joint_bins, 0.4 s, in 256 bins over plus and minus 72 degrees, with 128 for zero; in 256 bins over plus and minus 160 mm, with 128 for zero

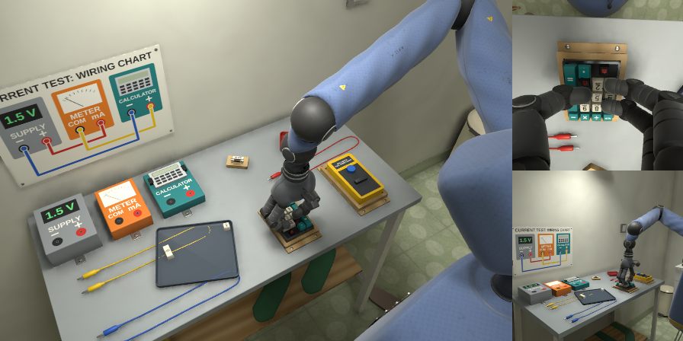R joints 116 15 -102 128 -70 16 109, 509 69 42, 1 1 -100, -9 100 1, 14, tips 0 -19 159, 15 18 161, -15 16 159. Torso joints 463. Camera -62 420 954, 62 -28 -74, -40 -92 1

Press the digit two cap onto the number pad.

128 129 129 128 129 128 128 24 128 128 128 128 128 128 128 128 128 128
